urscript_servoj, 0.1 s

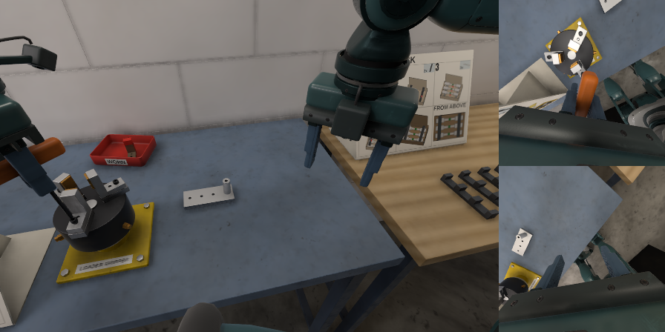R joints 125 51 -101 122 116 -93 109, 347 -182 225, 1 -1 -100, -63 -78 0, 70. L joints 123 55 -102 115 113 -96 16, 384 225 229, 0 0 -100, -68 -73 0, 18. Torso joints 380. Base. Head -10 41. Camera 112 -14 456, 74 -13 -66, -17 -99 0
servoj([2.1734, 0.8837, -1.7616, 2.1319, 2.0309, -1.6156, 1.8986]) # right
rq_move(94) # right
servoj([2.1467, 0.9606, -1.7816, 2.0070, 1.9762, -1.6695, 0.2800]) # left
rq_move(214) # left
set_torso([0.380])
set_base([0.000, 0.000, 0.0000])
set_head([-0.1685, 0.7220])

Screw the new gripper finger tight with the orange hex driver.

servoj([2.1727, 0.8839, -1.7619, 2.1330, 2.0299, -1.6147, 1.8994]) # right
servoj([2.1966, 0.9537, -1.8429, 2.0087, 2.0018, -1.6376, 0.8016]) # left
rq_move(254) # left
set_base([0.000, 0.000, 0.0005])
set_head([-0.1665, 0.7207])
